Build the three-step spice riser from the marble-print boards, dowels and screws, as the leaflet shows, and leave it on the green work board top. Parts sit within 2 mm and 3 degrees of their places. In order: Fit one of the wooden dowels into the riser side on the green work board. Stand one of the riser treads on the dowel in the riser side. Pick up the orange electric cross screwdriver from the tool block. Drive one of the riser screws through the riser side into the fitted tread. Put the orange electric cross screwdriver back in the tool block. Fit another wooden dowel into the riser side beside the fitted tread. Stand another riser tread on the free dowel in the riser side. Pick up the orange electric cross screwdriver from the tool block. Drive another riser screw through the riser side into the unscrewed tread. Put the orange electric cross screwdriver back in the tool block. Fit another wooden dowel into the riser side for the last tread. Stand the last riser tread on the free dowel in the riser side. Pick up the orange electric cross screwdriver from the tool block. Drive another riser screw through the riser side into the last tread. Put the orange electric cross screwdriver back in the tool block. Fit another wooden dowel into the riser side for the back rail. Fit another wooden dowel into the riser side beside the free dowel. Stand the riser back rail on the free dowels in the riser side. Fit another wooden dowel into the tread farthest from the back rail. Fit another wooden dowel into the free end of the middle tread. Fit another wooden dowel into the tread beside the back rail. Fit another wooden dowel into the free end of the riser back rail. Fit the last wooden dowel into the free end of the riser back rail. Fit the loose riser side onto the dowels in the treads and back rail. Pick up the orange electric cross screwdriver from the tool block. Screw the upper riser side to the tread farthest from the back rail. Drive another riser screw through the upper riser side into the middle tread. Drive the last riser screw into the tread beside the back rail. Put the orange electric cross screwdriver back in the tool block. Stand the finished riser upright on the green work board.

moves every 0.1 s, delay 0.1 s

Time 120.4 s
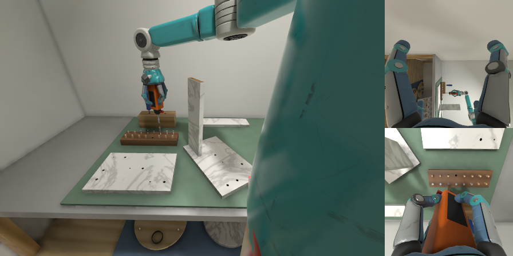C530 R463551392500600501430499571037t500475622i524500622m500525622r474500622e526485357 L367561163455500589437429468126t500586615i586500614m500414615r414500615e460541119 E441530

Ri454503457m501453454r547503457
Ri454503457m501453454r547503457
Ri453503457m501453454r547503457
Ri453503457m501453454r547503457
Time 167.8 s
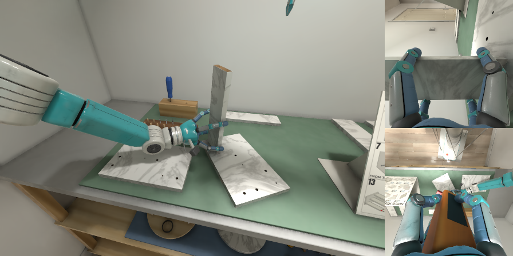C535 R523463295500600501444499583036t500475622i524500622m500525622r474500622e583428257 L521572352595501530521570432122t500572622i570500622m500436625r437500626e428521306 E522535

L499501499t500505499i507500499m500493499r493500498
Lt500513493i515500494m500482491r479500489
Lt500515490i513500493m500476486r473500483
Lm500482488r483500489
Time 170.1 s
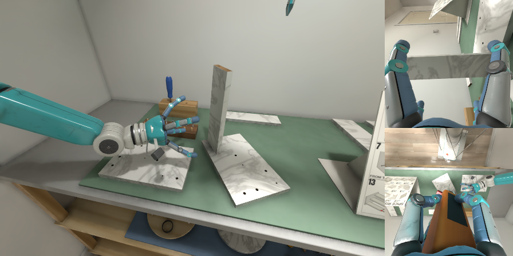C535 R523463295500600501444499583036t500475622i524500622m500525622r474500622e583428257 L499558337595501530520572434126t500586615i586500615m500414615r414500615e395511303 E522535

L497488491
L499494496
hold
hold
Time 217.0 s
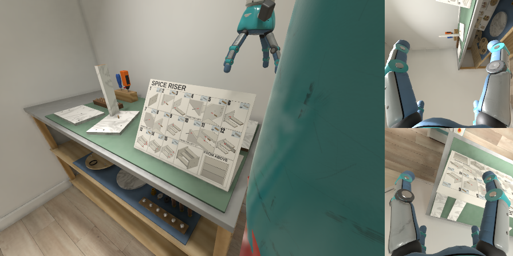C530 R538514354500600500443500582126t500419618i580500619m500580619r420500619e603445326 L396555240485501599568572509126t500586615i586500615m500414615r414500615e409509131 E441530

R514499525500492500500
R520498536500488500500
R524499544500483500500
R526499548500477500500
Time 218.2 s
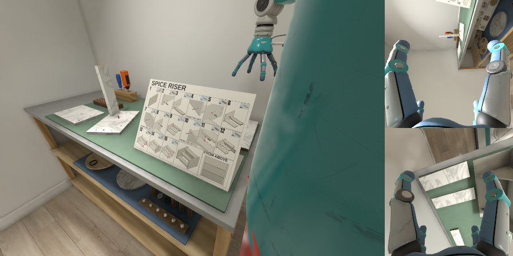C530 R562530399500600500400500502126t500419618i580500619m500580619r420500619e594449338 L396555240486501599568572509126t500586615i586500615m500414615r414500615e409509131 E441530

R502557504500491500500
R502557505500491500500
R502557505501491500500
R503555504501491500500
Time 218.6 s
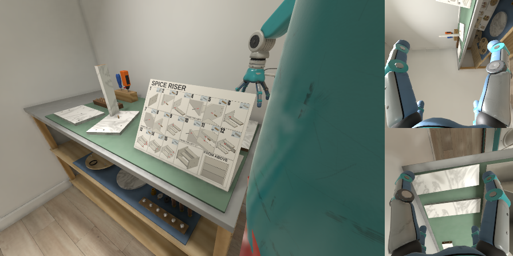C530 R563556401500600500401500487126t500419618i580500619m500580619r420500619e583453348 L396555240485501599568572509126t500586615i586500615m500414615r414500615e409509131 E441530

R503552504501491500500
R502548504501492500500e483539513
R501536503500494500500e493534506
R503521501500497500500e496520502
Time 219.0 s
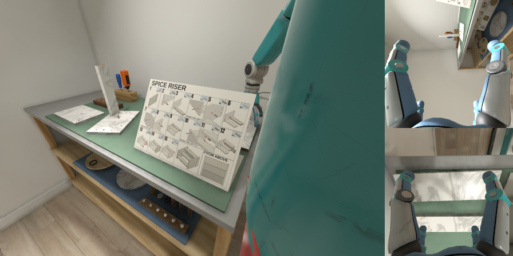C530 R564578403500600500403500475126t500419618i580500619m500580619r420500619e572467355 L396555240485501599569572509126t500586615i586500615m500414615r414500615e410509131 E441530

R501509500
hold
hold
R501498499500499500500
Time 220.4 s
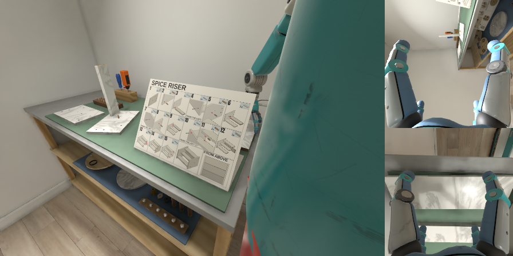C530 R566586404500600500404500473126t500419618i580500619m500580619r420500619e569477356 L396554240486501599568572509126t500586615i586500615m500414615r414500615e409509131 E441530

R506511502
R503504501
R501501500
hold
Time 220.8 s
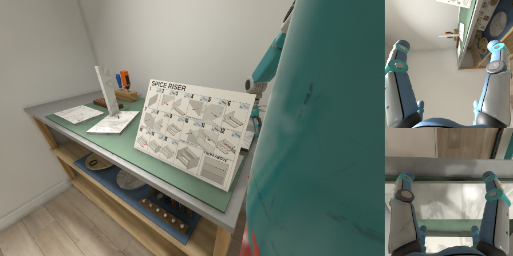C530 R568592406500600500404500473126t500419618i580500619m500580619r420500619e570485356 L396555240485501599568572509126t500586615i586500615m500414615r414500615e409509131 E441530

R500499499500499500500
hold
hold
R500501500
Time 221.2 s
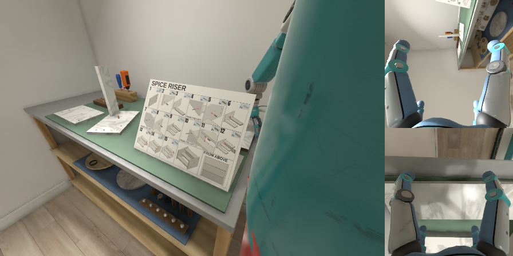C530 R568592406500600500404500472126t500419618i580500619m500580619r420500619e570485356 L396555240485501599568572509126t500586615i586500615m500414615r414500615e409509131 E441530

R500503500
R500505500
R501505500e502509498
R501505500e503509497
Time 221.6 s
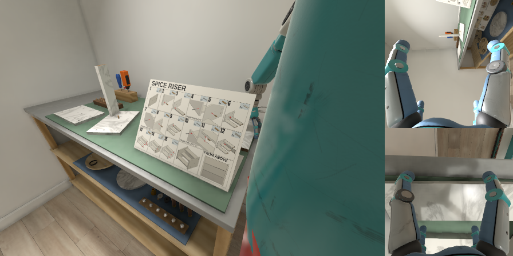C530 R568594406500600500404500472126t500419618i580500619m500580619r420500619e569487355 L396555240485501599568572509126t500586615i586500615m500414615r414500615e409509131 E441530

R501504500e502508498
R500504500e500507499
R501505499e499507499
R500505500e499508498
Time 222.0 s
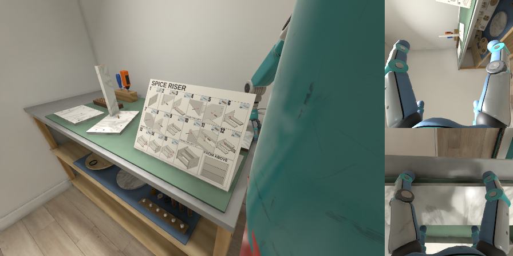C530 R568596406500600500404500472126t500419618i580500619m500580619r420500619e570490355 L396555240485501599568572509126t500586615i586500615m500414615r414500615e409509131 E441530

R500504500e501508498
R501504499e501508498
R500498500e499499500
Rm500499500
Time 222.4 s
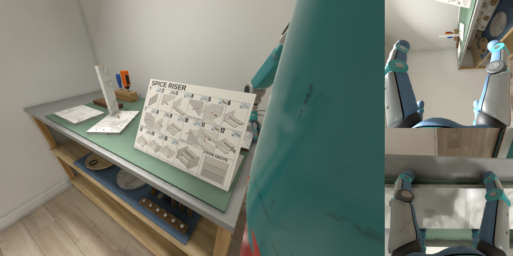C530 R568598406499600500404499472126t500419618i580500619m500581618r420500619e571493354 L395555240485501599568572510126t500586615i586500615m500414615r414500615e409509131 E441530

R500499500
hold
hold
hold
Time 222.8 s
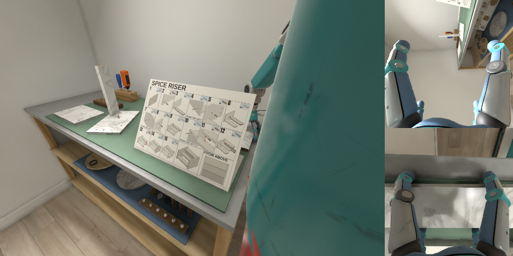C530 R568597406499600500404500472126t500419618i580500619m500581618r420500619e570492354 L396555240486501599568572509126t500586615i586500615m500414615r414500615e409509131 E441530

R501496499
R501493499t500504502i496500502m500497502r504500502
Rt500505503i495500503m500496503r504500503
R500497500r504500503
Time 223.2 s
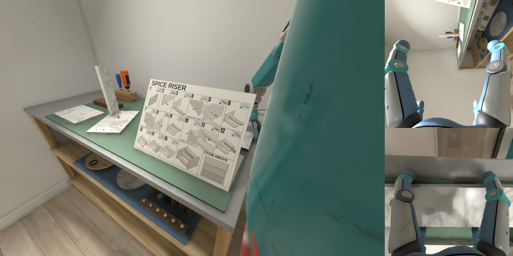C530 R568596406500600500404500472126t500420619i579500619m500580619r420500619e571491354 L396555240485501599568572509126t500586615i586500615m500414615r414500615e409509131 E441530

Rt500503502i496500502m500495503r504500502
Rt500503502i495500502m500494503r506500503
Rm500493502r506500502
Rt500503501m500494501
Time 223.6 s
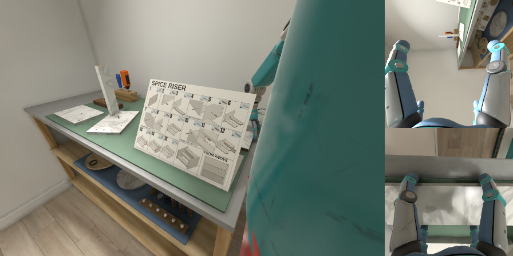C530 R568596406500600500404500472126t500425622i574500622m500575622r425500622e571490354 L396555240485501599568572509126t500586615i586500615m500414615r414500615e409509131 E441530

Rt500503500i494500500m500495500r506500500
Rt500504500i494500500m500495500r505500500
Ri497500500m500495500r504500500
Rt500505500i501500500m500500501r499500500
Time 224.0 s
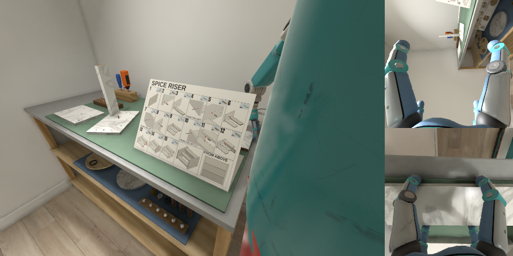C530 R568596406500600500404500472126t500429623i569500623m500568623r432500623e571491354 L396555240485501599568572509126t500586615i586500615m500414615r414500615e409509131 E441530

Rt500509503i485500503m500486503r514500503
Rt500529504i453500500m500456500r544500500
Rt500547499i430500485m500430485r569500485
Rt500552495i426500478m500425477r574500477
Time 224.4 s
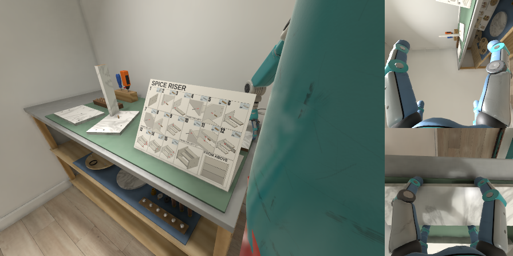C530 R568596406500600500404500472119t500433624i565500623m500566624r435500624e571491354 L396555240485501599568572509126t500586615i586500615m500414615r414500615e409509131 E441530

R500495499
R500491499m500427478r573500478
R501484500
R501479500i428501478r573501478
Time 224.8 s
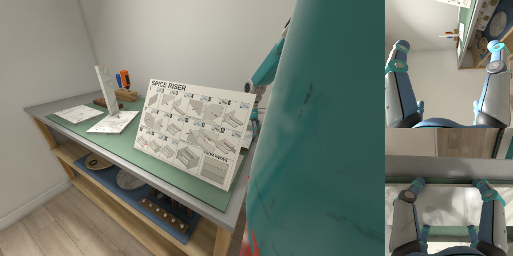C530 R568594405500600500404500472116t500436625i563500624m500565624r436500624e571489354 L396555240485501599568572509126t500586615i586500615m500414615r414500615e409509131 E441530

R500478500
R500481500
R501488500
hold
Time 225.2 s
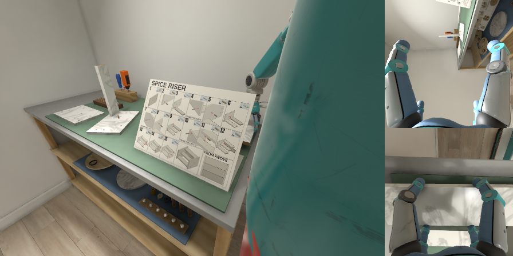C530 R568587406500600500404500472116t500436625i563500624m500565624r436500624e574481355 L396555240485501599568572509126t500586615i586500615m500414615r414500615e409509131 E441530

R500498499
Ri428501478m499427478r573501478
R500497499i428502478m499427478r573502478
R500492499i428502478m499427478r573502478
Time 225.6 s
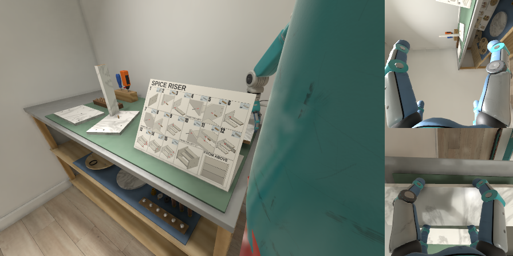C530 R568586406500600500404500472116t500436625i563500624m500565624r436500624e574480355 L396555240485501599568572509126t500586615i586500615m500414615r414500615e409509131 E441530

R499484499i428502478m499427478r573502478
R498469499i428502478m499427478r573502478
R497456498i428502478m499426478r573502478
R497448497i428502478m499426478r573502478
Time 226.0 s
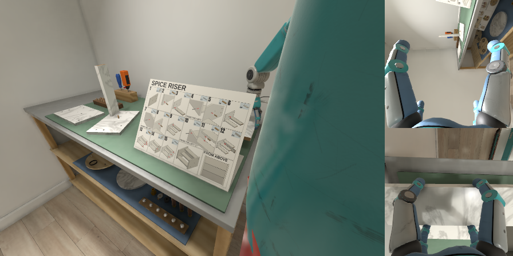C530 R567579405500600500404500472116t500436625i563500624m500565624r436500624e576474354 L396555240485501599568572509126t500586615i586500615m500414615r414500615e409509131 E441530

R496445496i428502478m499426478r573502478
R495442497i428502478m499426478r573502478
R495440497i428503478m499426478r573503478
R496442497i428503478m499426478r573503478
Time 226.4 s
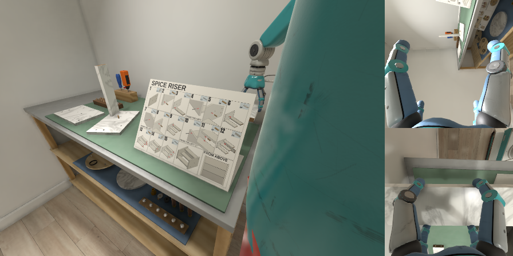C530 R565556405500600501404500472116t500436625i563500624m500565624r436500624e582457349 L396555240485501599568572509126t500586615i586500615m500414615r414500615e409509131 E441530

R496444497i428503478m499426478r573503478
R496442497i428503478m499426478r573503478
R495442496i428503478m498426478r573503478e511483485
R491446495i428503478m498426478r573503478e510488487
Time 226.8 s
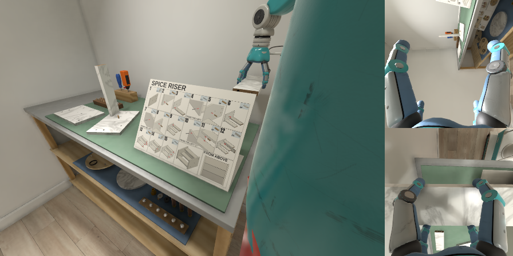C530 R563532404500600501404500472116t500436625i563500624m500565624r436500624e586445342 L396555240485501599568572510126t500586615i586500615m500414615r414500615e409509131 E441530

R486456492i428503478m498426478r573503478e507492491
R475469487499500500500t500549495i428503478m498426478r573503478
R464479482i428503478m498426478r573503478
R457490478i428503478m498426478r573503478
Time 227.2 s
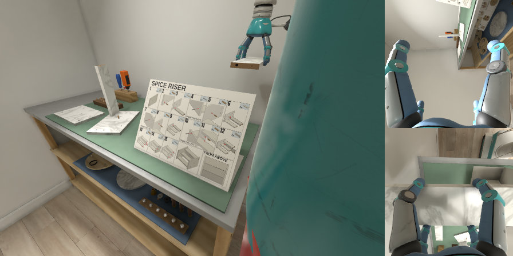C530 R556513400500600500404500472116t500436625i563500624m500565624r436500624e590441337 L395555240485501599568572510126t500586615i586500615m500414615r414500615e409509131 E441530

R453496476i429504478m498426477r573504477
R450499474i429504478m498426477r573504477
R449499474i429504478m498426477r573504477
R449499474i429504478m498426477r574504477
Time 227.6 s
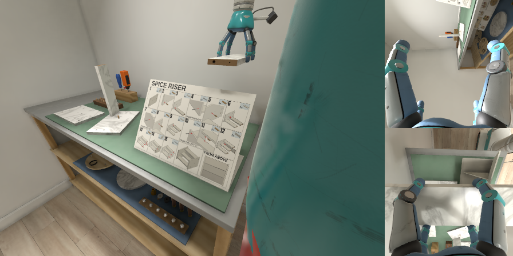C530 R536511390500600500404500472116t500436625i563500624m500565624r436500624e587443340 L396555240485501599568572509126t500586615i586500615m500414615r414500615e409509131 E441530

R453499476i429504478m498426477r574504477
R456499477t500548495i429504478m498426477r574504477
R461498479i429504478m498426477r574504477
R471498484i429504478m498426477r574504477
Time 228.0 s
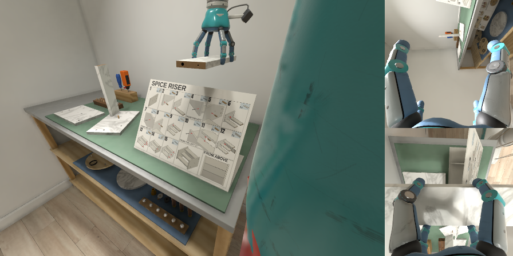C530 R516511380500600500404500472116t500436625i563500624m500565624r436500624e580448347 L396555240485501599568572509126t500586615i586500615m500414615r414500615e410509131 E441530

R484498491i429504478m498426477r574504477
R494497496i429504478m498426477r574504477
Ri429504478m498426477r574504477
Ri429504478m498426477r574504477
